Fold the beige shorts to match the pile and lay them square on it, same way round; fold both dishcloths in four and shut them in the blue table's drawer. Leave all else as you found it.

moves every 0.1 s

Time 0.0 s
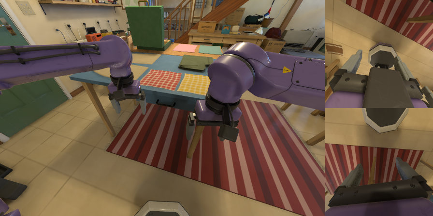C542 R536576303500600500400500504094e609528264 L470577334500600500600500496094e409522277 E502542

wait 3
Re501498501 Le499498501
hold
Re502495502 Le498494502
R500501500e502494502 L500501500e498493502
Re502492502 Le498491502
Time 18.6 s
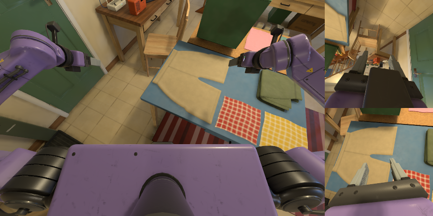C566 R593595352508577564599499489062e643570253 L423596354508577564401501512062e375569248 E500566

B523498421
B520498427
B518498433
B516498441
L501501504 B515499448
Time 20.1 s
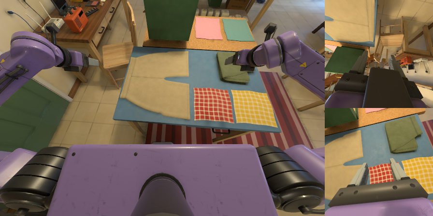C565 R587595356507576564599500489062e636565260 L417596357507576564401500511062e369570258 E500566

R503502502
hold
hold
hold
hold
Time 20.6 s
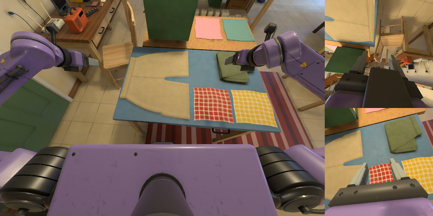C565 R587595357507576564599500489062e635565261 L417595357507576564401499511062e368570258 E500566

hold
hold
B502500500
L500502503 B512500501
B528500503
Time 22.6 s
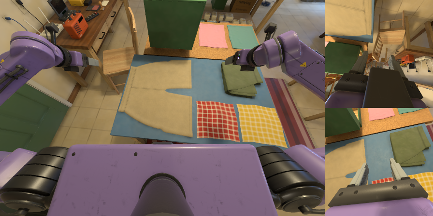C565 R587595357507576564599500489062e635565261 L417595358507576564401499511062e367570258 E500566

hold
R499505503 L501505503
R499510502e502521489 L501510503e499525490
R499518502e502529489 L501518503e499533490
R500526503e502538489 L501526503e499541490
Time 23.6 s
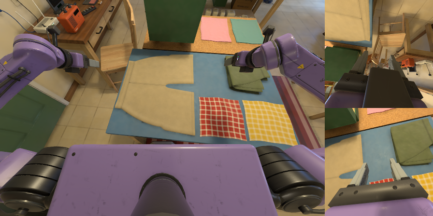C565 R587597357507576564599500489062e635564260 L416597357507576564401499511062e367570258 E500566

R499530502e502540489 L501530503e499544490
R499529502e502540489 L501529503e500543490
R499531502e502541489 L501530503e500543490
R500530503e502540490 L501530502e500543490
R500529503e502539490 L501529502e500542490
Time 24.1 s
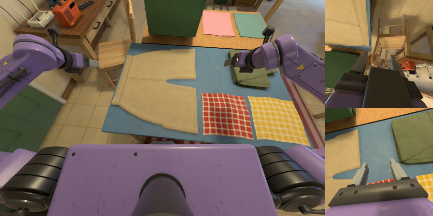C565 R587597356507576564599500489062e635565260 L416597357507576564401499511062e367570257 E500566

R500527503e502538490 L501528503e500541490
R499525502e502537490 L501526503e500540491
R499521502e502535490 L501521503e500537492
R499514502e502527490 L501513502
hold
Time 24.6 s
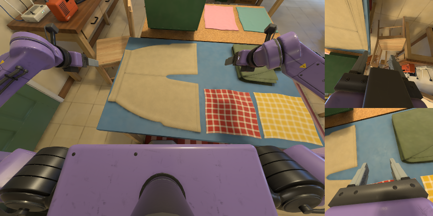C565 R587595356507576564599500489062e635566260 L416595357507576564401499511062e367571257 E500566

hold
R500502502
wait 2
R493502509 L504504508
R486502517 L507506514
R477503528 L511510523499500500500
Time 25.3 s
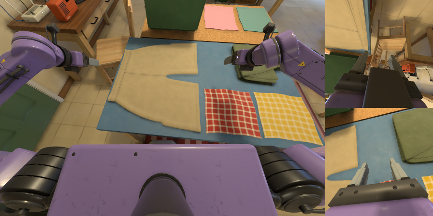C565 R585595358507576564599500489062e634563262 L417595358507576564401499511062e367569259 E500566

R471504536 L515513530
R465505543 L519515536498500500500
R462505548 L521515540
R462507551 L521516542
R464508553 L521516542499500500500
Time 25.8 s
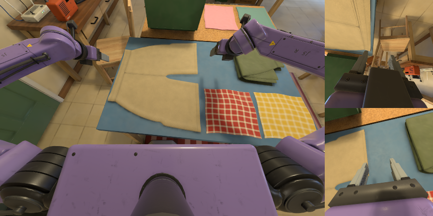C565 R571597375507577564599500489062e623548282 L425601372506578563401499511062e374552274 E500566

R468509553 L521516542499500500500e520482531
R471509554 L521515542499500500500e521487531
R476510555 L521516542498500500500e522491530
R480511556 L522515543e523493529
R485515556 L522516543499500500500
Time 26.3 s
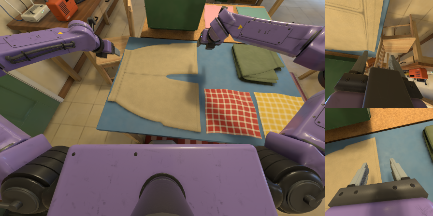C565 R559600397507577564599500489062e607547302 L434607389506579561401499511062e387545292 E500566

R487517557502500500500 L522515543499500500500
R488522557 L521515543
R489525558503499500500 L520515542499500500503
R490527555 L519515540
R492527552503499500500 L517513537499499500500
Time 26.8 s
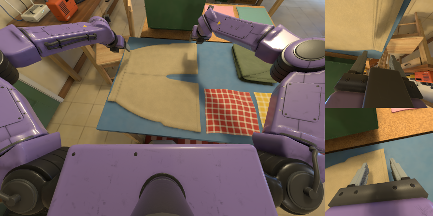C565 R554609420507576565599500489062e589557315 L444613406506580559401500511065e402548307 E500566

R493522544 L514510531
R496517535502500499500 L511507525
R498510523 L506505516500500500500
hold
hold
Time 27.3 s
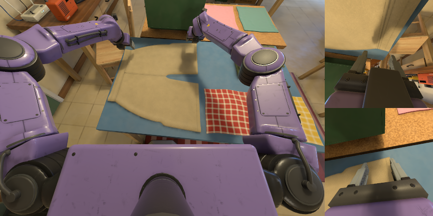C565 R552616431507575566599500490062e576566320 L448616414506581558401500510065e410552313 E500566

hold
hold
hold
hold
R500502507 L499502505
R500502508 L499502506
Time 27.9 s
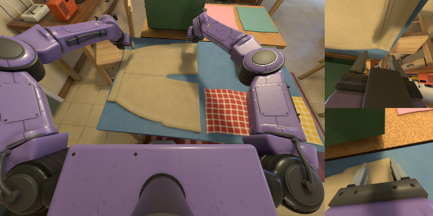C565 R552616432507574567599500489062e576566321 L448616415506581559401500510065e410552313 E500566

R500503508
hold
R499502506500500500500
R499501506 L500502503
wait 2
R499503508 L501503505
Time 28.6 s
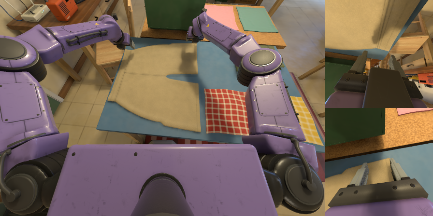C565 R552616432507574567599500489062e575567321 L448616415506581559401500510065e410553314 E500566

R498505510 L501505506
R497506511 L502506507
R497507512 L502507507
R498506512 L502507507
R498506512 L502506507
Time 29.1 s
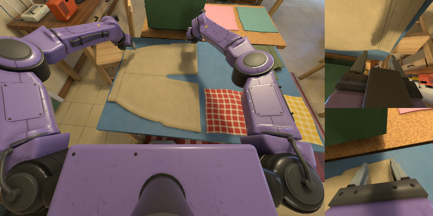C565 R552618434507574567599500489062e571569321 L449618416506581559401500510065e412554315 E500566

R498506512 L502507507e493495496
R497507513 L502507507
R497507513501500500500 L502508507
R498507512 L501507506
R498508511 L501508505
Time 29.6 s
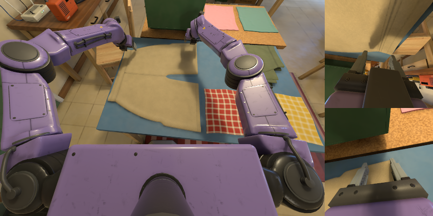C565 R551620435507574567599500489062e567572322 L450621418506581559401500510065e413557316 E500566

R499508511 L500509504
R499508510 L500509504
R499508510 L499509504
R499509510 L500508504
R499509510 L500508504
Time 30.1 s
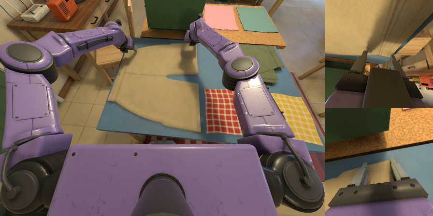C565 R551623436507574567599500489062e566574322 L450624418506581559401500510065e414558316 E500566

R499509510 L500508504
R499508510 L500509504
R499509510 L500509504500500500497
R499509510 L500509504
R499511510 L500511504499500500490
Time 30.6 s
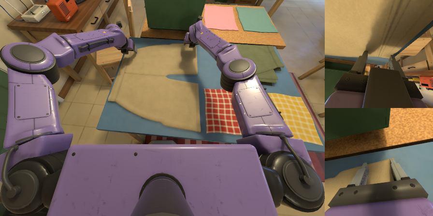C565 R551625436507573568599500489062e565576322 L450626418506580559401500510062e414559317 E500566

R499502510 L500502504499500500500
L500502505499500500509
hold
hold
hold
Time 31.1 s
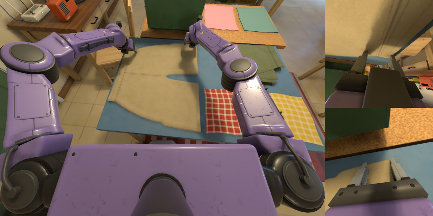C565 R551625436507573568599500489062e566575322 L450625418506580559401500510063e414558317 E500566

hold
R499504510 L499503504
R499505510 L499504504
R499506511
R499507511
L500504504
hold
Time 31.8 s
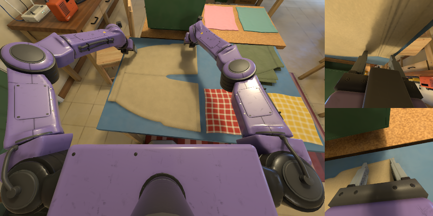C565 R551625436507573568599500489062e565576322 L450625418506580559401500510063e414559317 E500566

R498507511499500500493 L501505505499500501491
R497507511 L502505505
R496507511499500500492 L503505505499500500494
R496508511 L503505504
R496508511499500500492 L503505504499500500492
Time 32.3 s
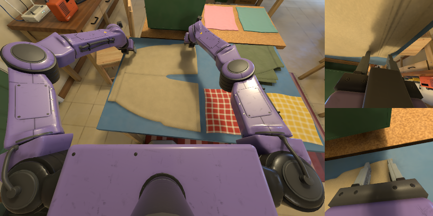C565 R550625436507573568599500489048e564576322 L451625418506580559401500510049e415559317 E500566

R495507511 L504505504
R495507512499500500493 L504505505499500500493
R495508512 L505505505
R495508512499500500493 L504505505500500500492
R494508512 L504505505
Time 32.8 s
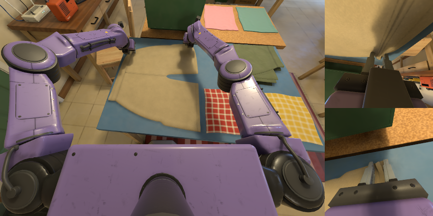C565 R549625437507573568599500489027e563577322 L452625418506580559401500510027e415558318 E500566

R495508512499500500492 L504505505499501500493
R495508512 L504505505
R495508513499499500493 L504505505499500500492
R494508513 L505505505
R495508513499500500494 L505506505500500500494
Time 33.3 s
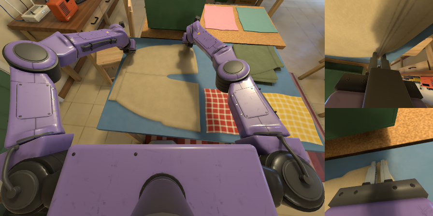C565 R547625437507573568599500490014e561577322 L454625418506580559401499510013e416558318 E500566

R494508513 L505505505
R495508513 L504505505499500500494
R494508513 L505505505499500500494
L504506505499500500495
R496508513499499501500 L503505505
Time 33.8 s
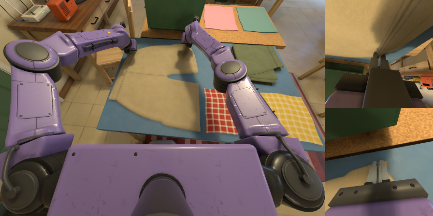C565 R546625437508573568599500489007e559578322 L455625418506580559401499510011e417558318 E500566

hold
hold
hold
hold
R497502510 L501502504
R497497505 L501499503
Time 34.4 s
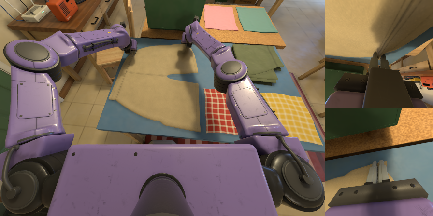C565 R546625437507573568599500490007e560577322 L455625418506580559401500510011e417558318 E500566

R497488499499501500500 L501494501500500500500
R498479493 L500489498501500499500
R498471487500500500495 L500484495502501499500
R498469482 L499483494
R497468480 L498483493502500500500
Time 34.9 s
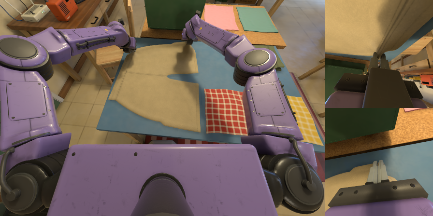C565 R545616430507573568599500489004e573566321 L455620415507579560401500511010e414553315 E500566

R498469478 L499484493502500500500
R497469477500500500500 L498484492502500500500
R497470475501500500500 L499484491502500500500
R497470475 L498485491502500500500
R497471475502500499500 L498485490502500500500
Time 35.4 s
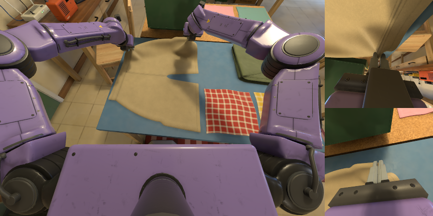C565 R543603419507572569599500489004e585552316 L455613410507577563401500511010e410547311 E500566

R497471474 L498485490502500500500e479481479
R497472473502500499500 L498486489502500499500e479482479
R497472472502500500500 L498486488503500499500
R497473472502500500500 L499486488503500500500
R496473471502500500500 L499487487503500500500
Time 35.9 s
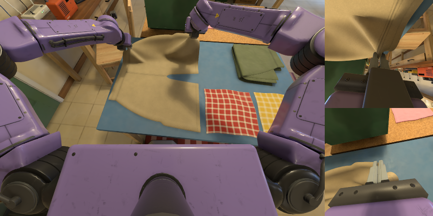C565 R542590406508570571599500489004e593543309 L454606404508574566401501511010e404542306 E500566

R496473471 L498487487502500500500
R496474470502500500500 L498488486502500500500
R496475469 L498488485502500500500
R497477470502500499500 L498489486502500500500
R497479473 L499490487502500500500
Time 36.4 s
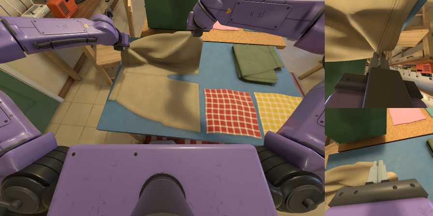C565 R541579392508567574599500489004e599535301 L453600397508572569401500511010e400538300 E500566

R497484478501500499500 L499493490502500500500
R497488484501500500500 L499496493
R499494491 L499498497
hold
R500500501
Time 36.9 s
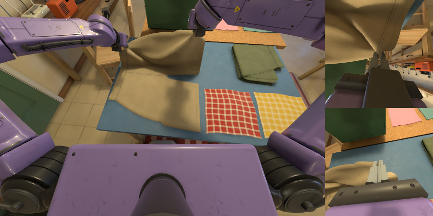C565 R540574385508566575599500489004e601532297 L453598393508570571401500511010e398536297 E500566

hold
hold
hold
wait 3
R499500501
hold
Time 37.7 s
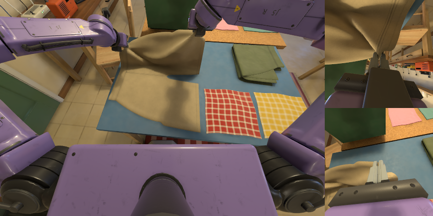C565 R540574385508566575599500489004e601532297 L453598393508570571401500511010e398536297 E500566

hold
R500501502
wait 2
B494500500
B482500500
B466500500
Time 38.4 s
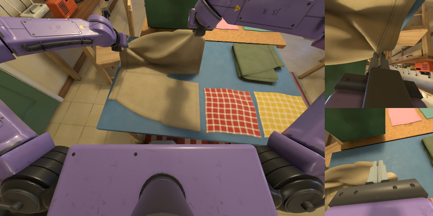C566 R540574385508566574599500489004e601532295 L453599393508571570401500511010e398536295 E500566

B454500500
B444500500
B437500498
B433500498
B434500498
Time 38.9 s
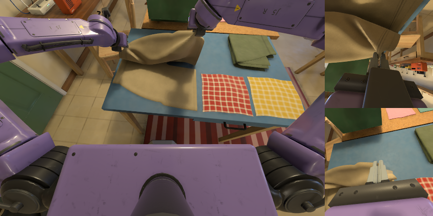C565 R540574385508566575599500489004e601532297 L453598393508570571401500511010e398536297 E500566

B440500498
B449500498
B461500499
B475500499
hold
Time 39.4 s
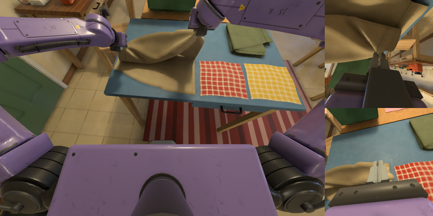C566 R540573381508566575599500489004e602530289 L453597389508571570401500511010e396534289 E500566

hold
hold
hold
hold
hold
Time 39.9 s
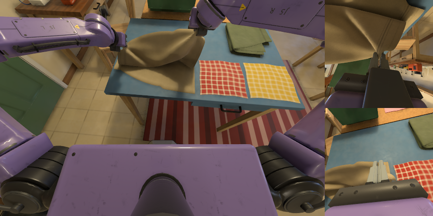C566 R540573380508566575599500489004e602530289 L453597388508571570401500511010e396534289 E500566

hold
hold
hold
hold
hold
